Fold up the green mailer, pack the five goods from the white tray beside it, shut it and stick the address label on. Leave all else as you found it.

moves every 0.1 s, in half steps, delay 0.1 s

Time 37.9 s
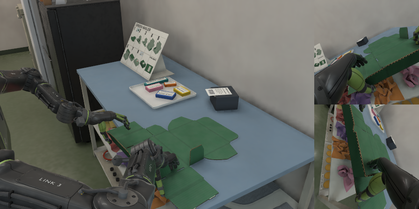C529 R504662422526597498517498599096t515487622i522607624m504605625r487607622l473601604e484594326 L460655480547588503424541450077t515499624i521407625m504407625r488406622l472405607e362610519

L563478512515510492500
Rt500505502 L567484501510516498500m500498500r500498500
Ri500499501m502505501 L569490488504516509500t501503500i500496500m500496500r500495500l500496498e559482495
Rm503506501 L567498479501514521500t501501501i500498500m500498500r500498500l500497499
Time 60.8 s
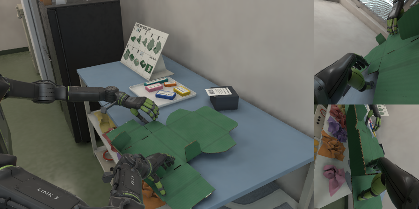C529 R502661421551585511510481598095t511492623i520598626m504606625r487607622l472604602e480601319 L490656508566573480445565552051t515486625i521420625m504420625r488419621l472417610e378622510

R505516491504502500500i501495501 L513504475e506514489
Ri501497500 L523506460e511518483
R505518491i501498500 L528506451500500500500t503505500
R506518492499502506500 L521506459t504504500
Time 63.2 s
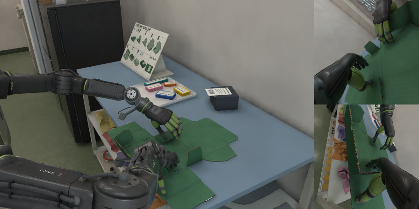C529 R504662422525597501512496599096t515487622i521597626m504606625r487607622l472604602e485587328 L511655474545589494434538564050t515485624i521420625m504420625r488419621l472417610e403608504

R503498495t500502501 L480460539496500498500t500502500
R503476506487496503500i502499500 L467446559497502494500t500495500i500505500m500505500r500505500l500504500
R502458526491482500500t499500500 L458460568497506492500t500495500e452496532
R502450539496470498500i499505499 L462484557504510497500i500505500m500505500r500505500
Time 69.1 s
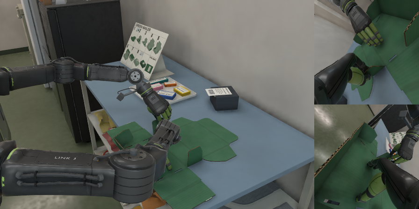C529 R501662449521597513454498589096t515488622i521604624m504607625r487607622l472604602e487594353 L503652494529594518446500584000t515463624i521450626m504450625r488453622l472451610e405597507

L484488492504500493500e473486522
L473482486508500488500
Rt503505502i501487503 L467482481509500487500
L465484477508500488500
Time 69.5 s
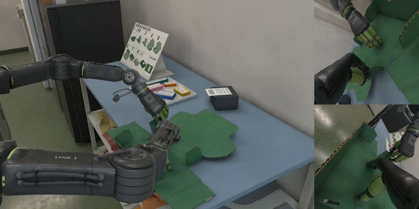C529 R501662449521597513454498589096t515487622i521604624m504607625r487607622l472604602e487594353 L499649491536590523446500584000t514463624i521450626m504450625r488453622l472451610e398594512

L464488474506500488500t503483494
Rt503504501 L462494474506500488500
L459500474507500490500
L459504474505500494500e469488516
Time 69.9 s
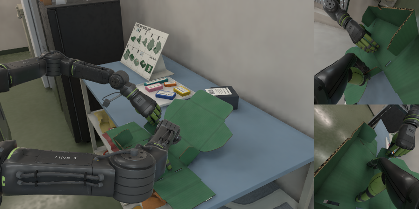C529 R501662449521597513453498588096t515487622i521604625m504607625r487607622l472604602e487594353 L493647488543586528446500584000t513463624i521450625m504450625r488453622l472451610e392592516

Rt503504501 L463510476501502498500e477496510
L465516477495502504500e483502507
L466524478493500510500t505483494i499508497e488500505
L469528482494498512500r501505498e495504502
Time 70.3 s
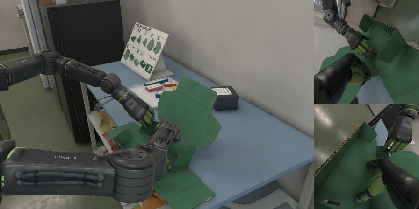C529 R501662449521597513454498589096t515488623i521604625m504607625r487607622l472604602e487594353 L486649482545585527446501584000t512464624i521452625m504450625r487450623l472451610e386590518

L477524488494498512500
L486520493495500509500
Lt507482494i499506498r502508496
hold
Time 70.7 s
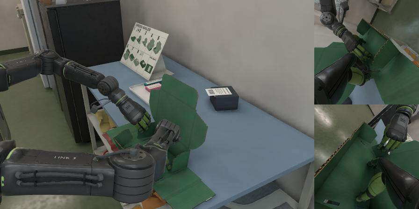C529 R501662449521597513454498589096t515488623i521604624m504607625r487607622l472604602e487594353 L483651480541588525447501585000t512464624i521452625m504450625r487450623l472451610e386591518

hold
hold
Rt504503500 L490508502t508478492i500508497r502507497
L486510502t509471487i499512495m501506497r502508496
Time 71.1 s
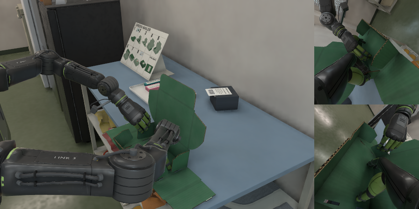C529 R501662449521597513454498589096t515488623i521604624m504607625r487607622l472604602e487594353 L482651480541588525447500585000t512464624i521452625m504450625r487450623l472451610e385591518

L488512501t509470487
Rt505504501 L493514501t509469486i499513494m501507496
L495516502
L494518503i501512495
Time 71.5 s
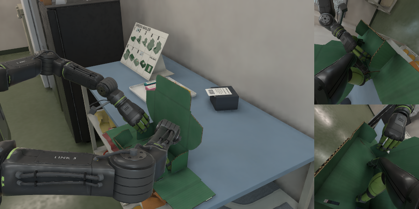C529 R501662449521597513454498589096t515488622i521604624m504607625r487607622l472604602e487594353 L481652480541588525447501585000t512464624i517452625m504450625r487450623l472451610e385591519

L495516504t510469486m500507497
hold
hold
hold
hold
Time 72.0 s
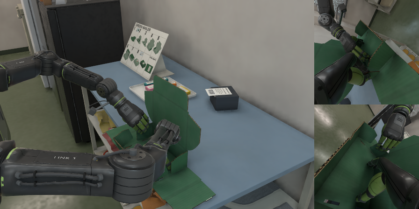C529 R501662449521597513454498589096t515488622i521604624m504607625r487607622l472604602e487594353 L481653479541587525447501585000t512463624i517452625m503450625r487450623l472451610e385592519

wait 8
Lt511469486m501506498r502509495
Rt504505501
hold
hold
hold
Lt512469486m501507497r502508496
hold
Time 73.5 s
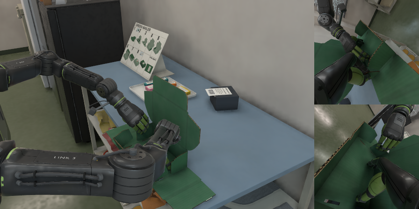C529 R501662449521597513454498589096t515488622i521605624m504607625r487607622l472604602e487594353 L481653479541588525447501585000t512463624i517452625m503450626r487450622l472451610e385592519

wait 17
Lt512468485m502507496r501507496
hold
hold
Ri501487503 Lm501508496r502506497
hold
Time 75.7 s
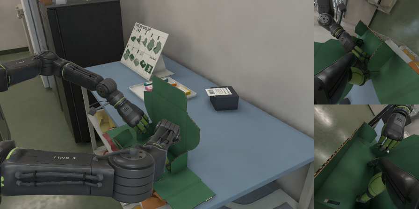C529 R501662449521597513454498589096t515488622i521605624m504607625r487607622l472604602e487594353 L481653479541588525447501585000t513463624i517452625m504450625r487449621l472451610e385592519

hold
hold
hold
hold
hold
hold
hold
hold
Lt512468485i502513495
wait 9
Lt513468484i502514494r500505497
R501526494
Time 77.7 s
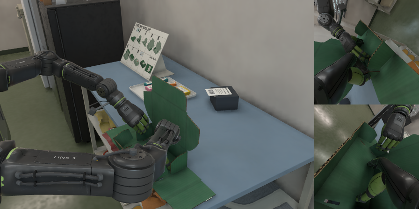C529 R501662449521597513454498589096t515488622i521605624m504607625r487607622l472604602e487594353 L481653479541588525447501585000t513463624i517452625m504450625r488449621l472451610e385592519

R501516494 L501514503i501513494
R501510494 Li500510496m500509495r501504498
R501510494495504497500 L502512505498500504500i499507497
R501510494495506497500 L505512507498504504500i497503499m501508496r501503499
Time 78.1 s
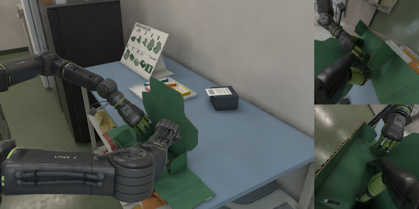C529 R501662449521597512454499589096t517490623i521604625m504607625r487607622l472604602e487593353 L481653479541588525447501585000t516463624i523452625m503450625r487449621l472451610e385592518

R501512494494508499500i501488503 L508512511501506503500t509468485i498507498m501507497
R501512494496510500500 L511512514502506501500t509469485i498509496m501507496
R504512493496510498500 L512514515499508502500t507472486i497514494m501511494r501504498
R504512493495510497500 L512514515499508502500t506475487i497517493m502511494
